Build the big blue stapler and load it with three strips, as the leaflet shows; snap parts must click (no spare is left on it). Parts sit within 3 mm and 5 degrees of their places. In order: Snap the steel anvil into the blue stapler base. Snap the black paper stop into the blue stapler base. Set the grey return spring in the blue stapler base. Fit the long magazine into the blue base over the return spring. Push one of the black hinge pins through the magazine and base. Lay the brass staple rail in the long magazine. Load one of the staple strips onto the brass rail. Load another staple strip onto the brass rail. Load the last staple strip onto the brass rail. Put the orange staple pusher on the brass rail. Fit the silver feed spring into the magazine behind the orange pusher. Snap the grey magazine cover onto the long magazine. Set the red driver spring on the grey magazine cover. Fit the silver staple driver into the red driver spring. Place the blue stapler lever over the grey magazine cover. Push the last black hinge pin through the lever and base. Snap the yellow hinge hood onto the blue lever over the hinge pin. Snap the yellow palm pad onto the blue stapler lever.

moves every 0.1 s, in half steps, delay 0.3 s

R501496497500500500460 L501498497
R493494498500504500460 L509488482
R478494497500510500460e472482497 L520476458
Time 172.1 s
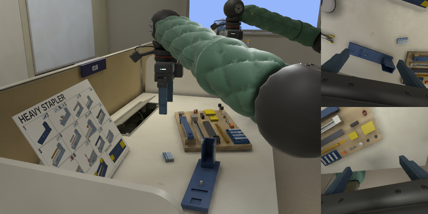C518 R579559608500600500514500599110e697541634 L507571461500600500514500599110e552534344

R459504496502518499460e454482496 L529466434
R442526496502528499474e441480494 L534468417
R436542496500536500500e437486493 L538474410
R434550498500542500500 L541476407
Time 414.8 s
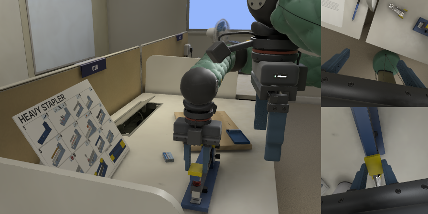C518 R526603429500600500596500474033e571546548 L546556367500600500514500599110e609544267

R503496501500500500500
hold
hold
hold
R503498501500500500510
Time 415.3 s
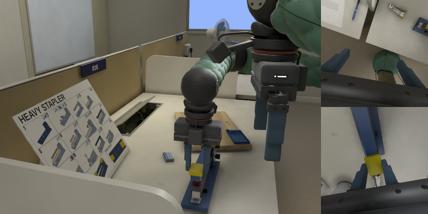C518 R526602429500600500596500474033e571546548 L546556367500600500514500599110e609544267

R503498501500500500503
hold
hold
hold
hold
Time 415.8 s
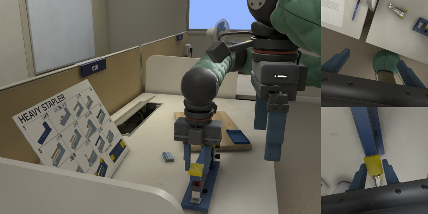C518 R526603429500600500596500474036e571546548 L546556367500600500514500599110e609544267

R503482503
R503462503500500500540
R503436501500500500540
R503416501500500500540
R503400501500500500540
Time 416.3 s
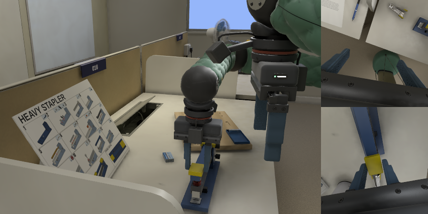C518 R526599429500600500597500474036e571544548 L546556367500600500514500599110e609544267

R503392501500500500521
R503408501
R503430501
R501460502
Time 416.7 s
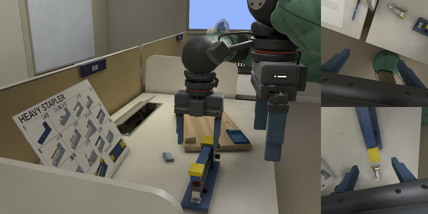C518 R526582429500600500597500474080e572538547 L546556367500600500514500599110e609544267

R503486501
hold
hold
R512492517503494503460
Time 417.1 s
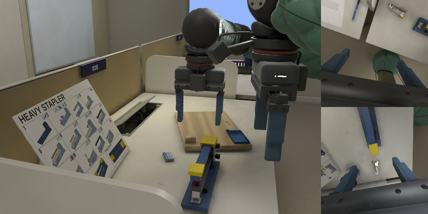C518 R526570429500600500597500474080e573530546 L546556367500600500514500599110e609544267

R522492537508484504460
R534510558513472506460e516494537
R540532571518460511460e519500546
R542544579523450513478
R539550576525444513500
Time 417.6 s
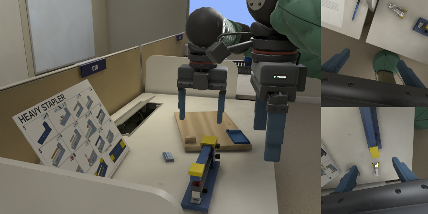C518 R529570434498600504598503482059e576529551 L546556367500600500514500599110e609544267

R535550571525444513500
R534550567526442515500
R530548562526444515500
R530546560526444515500
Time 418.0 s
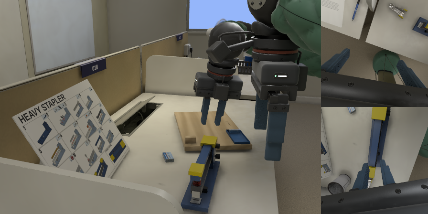C518 R536578448486598515598511515026e580529560 L546556367500600500514500599110e609544267

R530550560526442515500e528508548
R532552559526442515500
R532558559526444515500
R532562559526446515500
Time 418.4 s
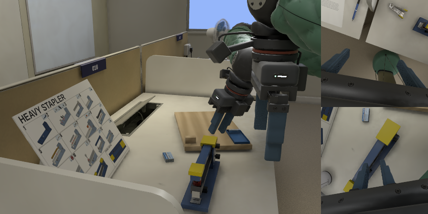C518 R544591463464590524578514561026e588531575 L546556367500600500514500599110e609544267

R530562553521452512500
R527560544518460509500
R518550530513474506500
R512538517508484504500
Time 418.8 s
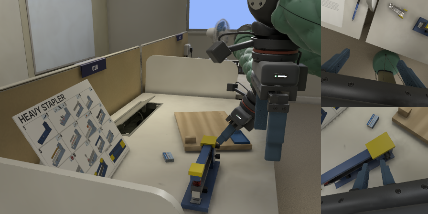C518 R550604475445581522544506589026e596535587 L546556367500600500514500599110e609544267

R507520508503492503500
hold
hold
hold
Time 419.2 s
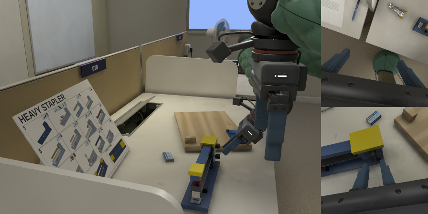C518 R553614481438577518527500596026e599540592 L546556367500600500514500599110e609544267

R491510505e497504499
R480522509
R480522509
R487516506
